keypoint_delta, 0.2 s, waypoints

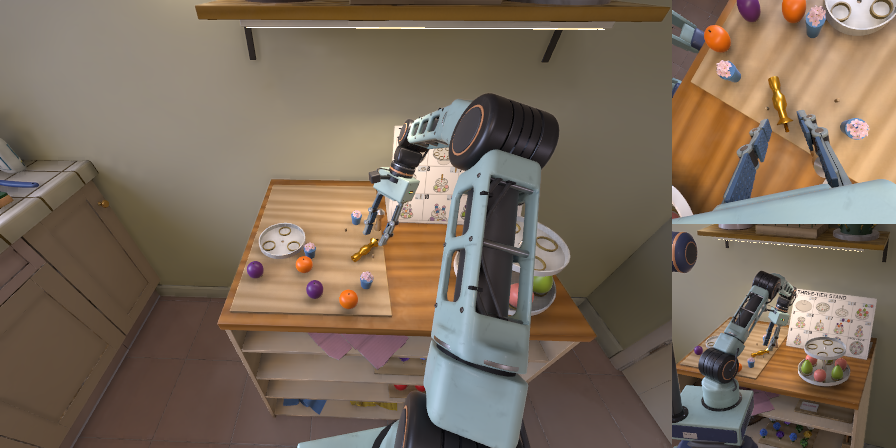R 116 560 579, -28 93 -25, -67 0 74, 48. Base. Camera 620, 0 67 74, 100 0 0

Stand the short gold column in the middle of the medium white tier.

R500517500500501500500500500
